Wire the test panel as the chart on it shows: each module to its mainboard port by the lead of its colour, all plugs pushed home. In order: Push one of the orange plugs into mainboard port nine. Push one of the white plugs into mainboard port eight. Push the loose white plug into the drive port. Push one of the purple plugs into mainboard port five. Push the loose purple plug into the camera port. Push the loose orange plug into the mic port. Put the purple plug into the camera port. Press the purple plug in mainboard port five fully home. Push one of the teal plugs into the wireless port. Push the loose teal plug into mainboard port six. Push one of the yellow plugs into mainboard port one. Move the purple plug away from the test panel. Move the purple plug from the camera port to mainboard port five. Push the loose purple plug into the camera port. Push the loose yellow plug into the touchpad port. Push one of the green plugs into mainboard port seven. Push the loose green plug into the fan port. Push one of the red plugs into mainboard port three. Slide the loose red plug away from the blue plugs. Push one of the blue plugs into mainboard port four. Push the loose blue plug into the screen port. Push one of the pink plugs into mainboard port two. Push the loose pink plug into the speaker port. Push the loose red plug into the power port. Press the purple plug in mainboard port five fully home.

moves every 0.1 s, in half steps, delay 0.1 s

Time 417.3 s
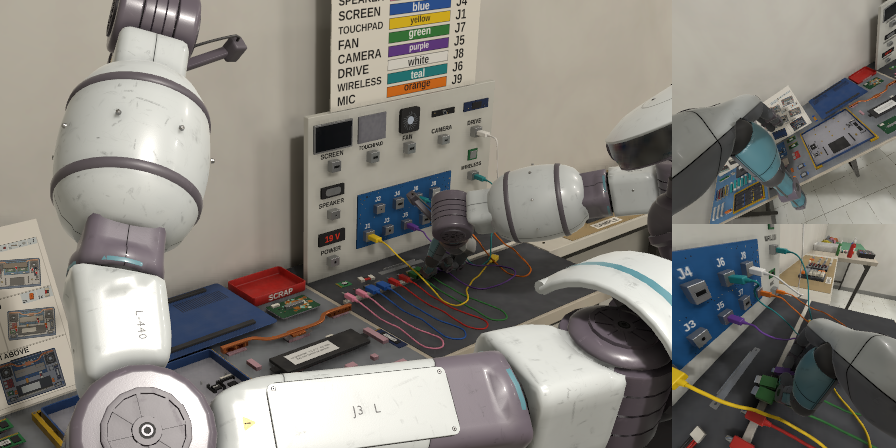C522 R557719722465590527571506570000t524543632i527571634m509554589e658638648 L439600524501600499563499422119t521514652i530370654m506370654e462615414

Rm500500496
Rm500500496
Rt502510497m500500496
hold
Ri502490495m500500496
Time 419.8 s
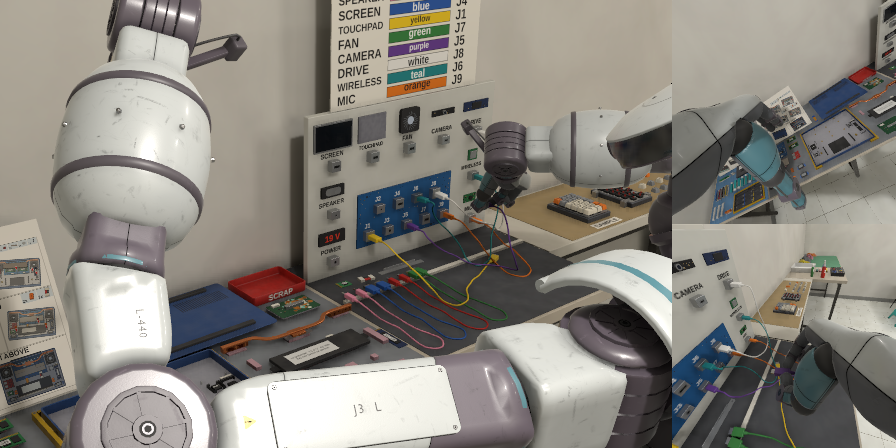C522 R581677719465585539578504562000t523544633i527571636m509556578e686623644 L439600524501600499563499422119t521514652i530370654m506370654e462614414

R507434569504506502500
R496442575505506501500
R487458578505506501500
R478468579505504501500e448490511
R473482575505504501500e437488512
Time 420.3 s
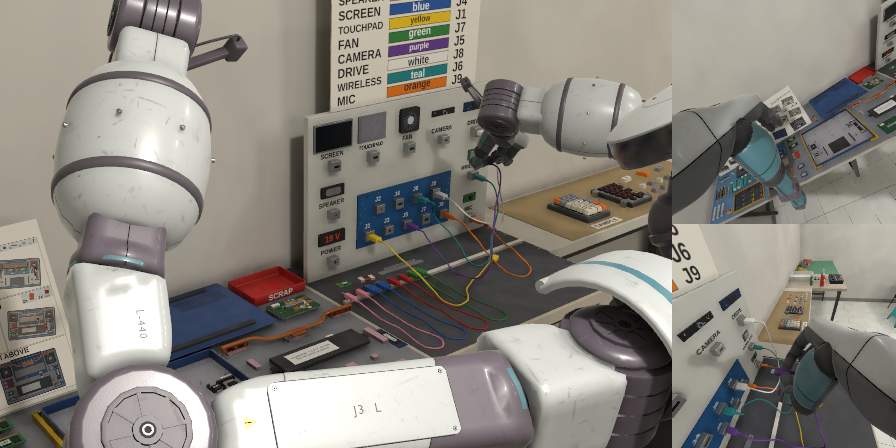C522 R580661742465583543581503558000t523544633i527571636m509556578e676618646 L439600524501600499563499423119t521514652i530370654m506370654e462615414

R469488568505506501500e432492511
R465494561507506503500
R465500554
R469504545505502501500
R472502535505504501500
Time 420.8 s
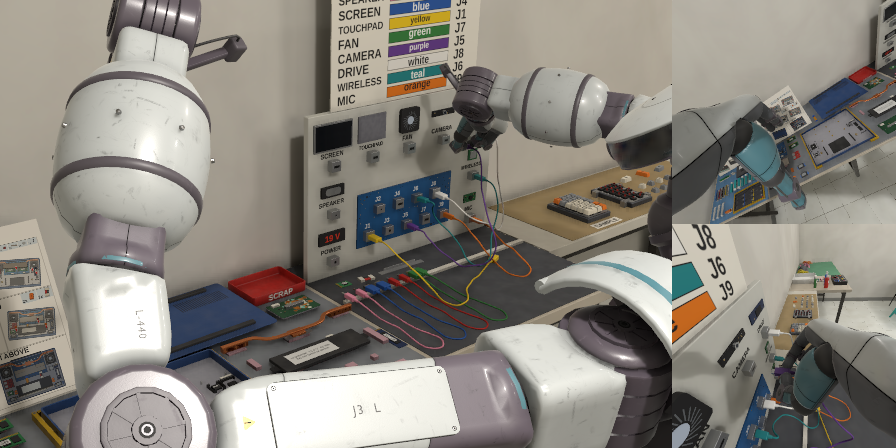C522 R571659758466581547583503556000t523544633i527571636m509556578e659618648 L439600525501600499563499423119t521514652i530370654m506370654e462614414

R484502519
hold
hold
hold
R494500506
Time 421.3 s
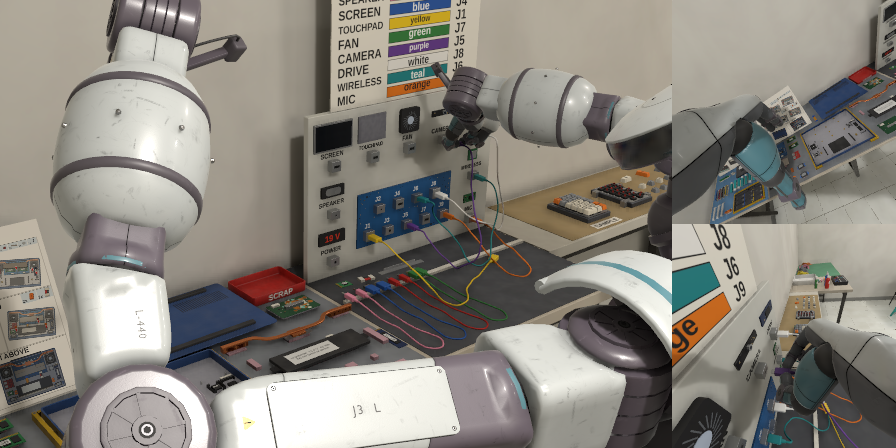C522 R569659761466581549584502554000t523544633i527571636m509556578e655618648 L439600524501600499563499422119t521514652i530370654m506370654e462614414

R487500510501502502500
R486500508
R490500506
R497498507
hold
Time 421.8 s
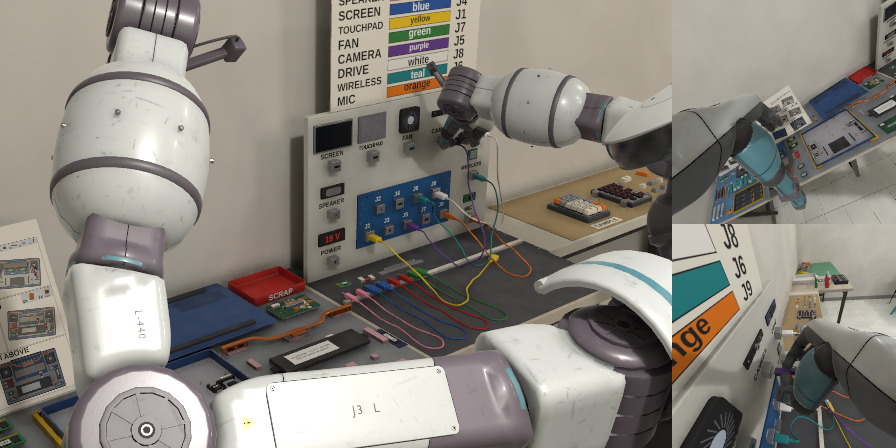C522 R567659763466580549584503554000t523544632i527571636m509556578e651618648 L439600524501600499563499422119t521514652i530370654m506370654e462614414

R499502503
R499504503e498496501
R499504503e498496501
R499504503e496496500
R500502504
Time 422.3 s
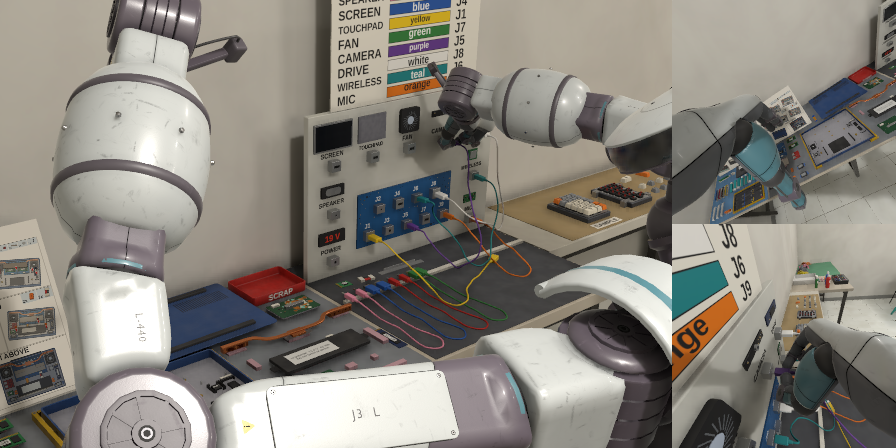C522 R567659763466580549584503554000t523544632i527571636m509556578e651618648 L439600524501600499563499422119t521514652i530370654m506370654e462615414

R501504502
R501508502
hold
R500504504
hold
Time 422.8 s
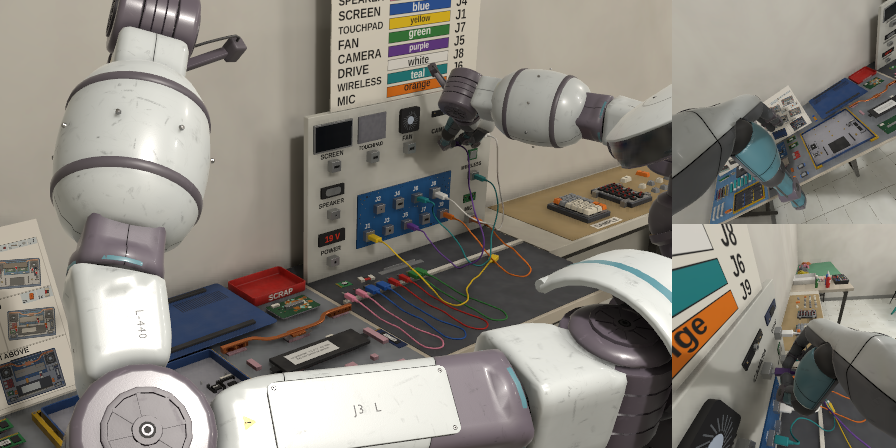C522 R567659763466580549584503554000t523544632i527571636m509556578e651618648 L439600524501600499563499423119t521514652i530370654m506370654e462614414

R502506503
hold
R500504504
R500500504
R497498502
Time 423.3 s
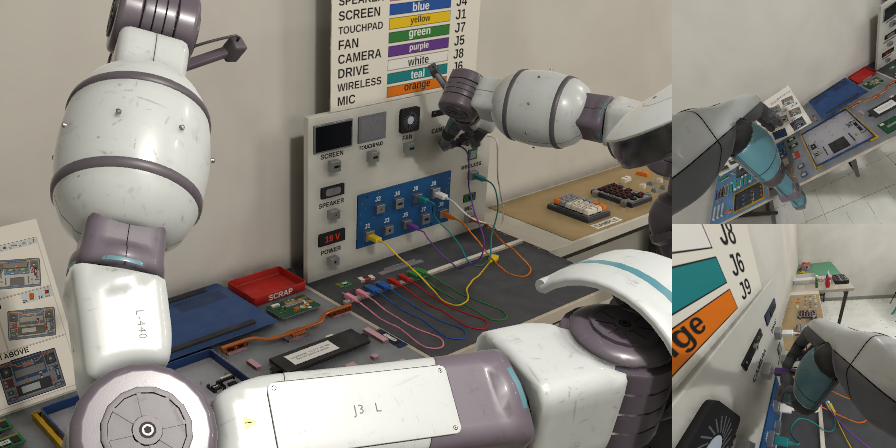C522 R567660763466580549584503554000t522544632i527571636m509556578e651618648 L439600524501600499563499422119t521514652i530370654m506370654e462614414

R496498500
R495500503
hold
hold
hold
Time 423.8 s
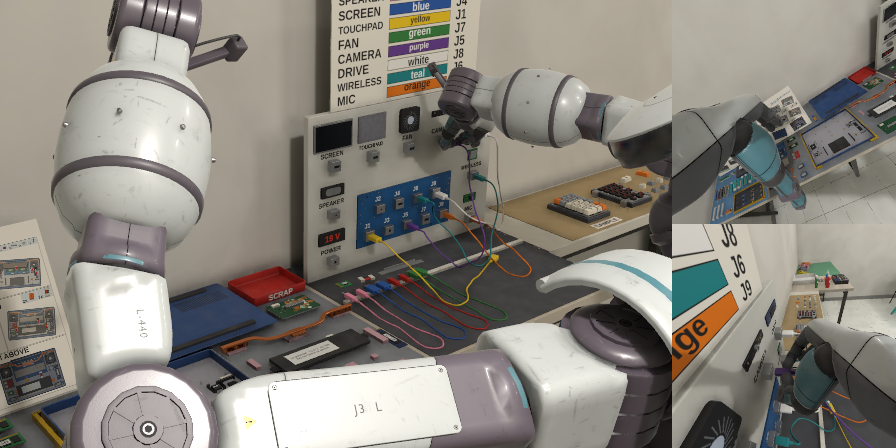C522 R567659763466580549584503554000t522544632i527571636m509556578e651618648 L440600524501600499563499422119t521514652i530370654m506370654e462614414

R496502505499500503500t504514494i503485492
R498504504500500507500t505518491i504481489
R496504505501494506500i504481488
R497504507500490504500t505519490
R495504508500494507500i504480488
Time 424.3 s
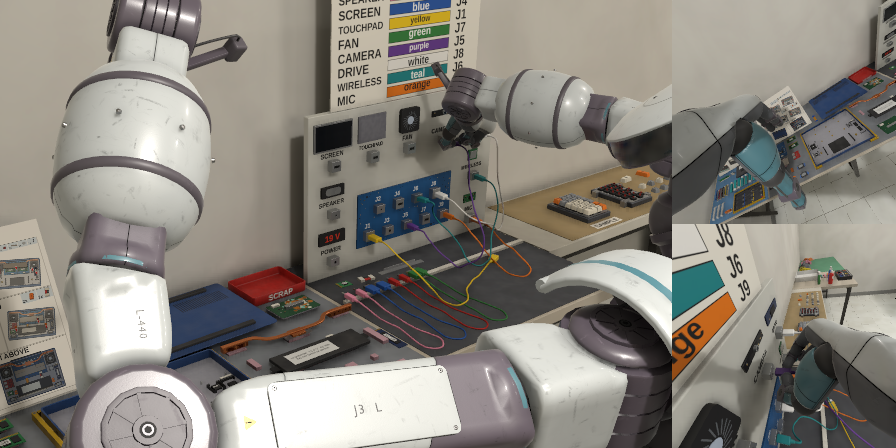C522 R567660764462578549583506556000t522544632i527571636m509556578e653619648 L440600524501600499563499422119t521514652i530370654m506370654e462614414

R492506507501498513500
R491506505500508512500
R489504505499516503500
R487500506498514485500
R486496508496504470500
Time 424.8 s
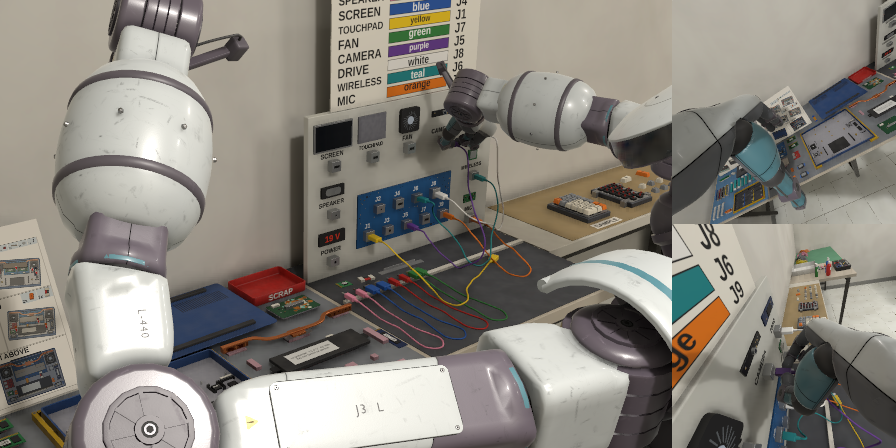C522 R567660764463577551586508550000t522545632i528571636m509556578e650620648 L440600524500600499563499422119t521514652i530370654m506370654e462614414

R490498511497492476500
R493502511499484491500
R495504510500492507500e512498500
R494506509499502514500
R492506510499504510500
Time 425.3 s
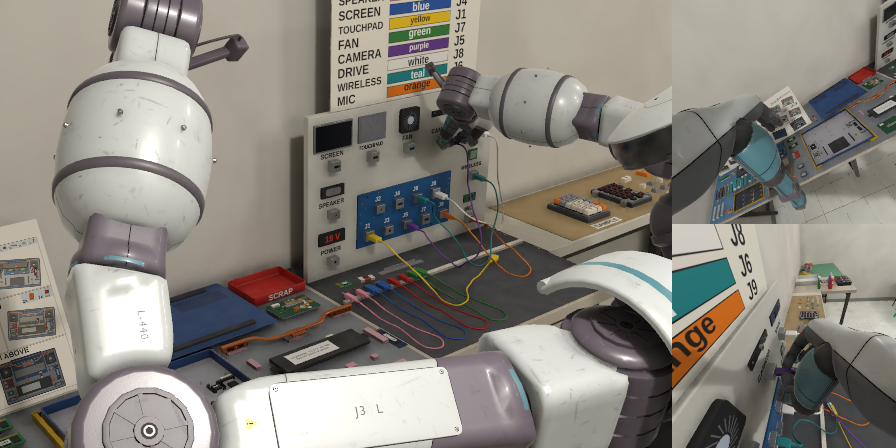C522 R566659765465580549583503555000t522545632i528571636m509556578e649618648 L440600524500600500563499422119t521514652i530370654m506370654e462614414

R491506508500502504500
hold
R492504510
R492504510
Rt504514494i503485492
